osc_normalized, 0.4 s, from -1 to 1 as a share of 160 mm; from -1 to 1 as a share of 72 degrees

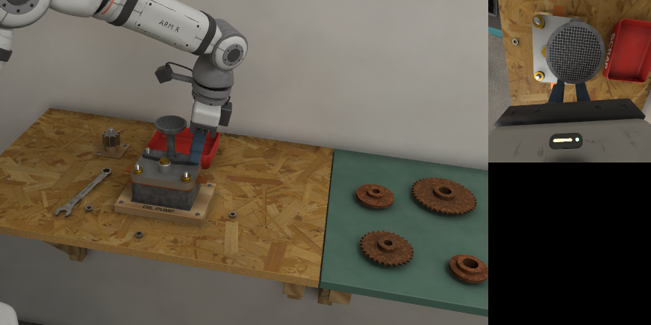R 519 -252 103, -3 19 -98, 94 34 3, 20. Camera -359 -632 685, 81 26 -53, 34 -94 6

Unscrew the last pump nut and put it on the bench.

[0.001, 0.003, 0.001, -0.021, 0.132, -0.677, 0.64]
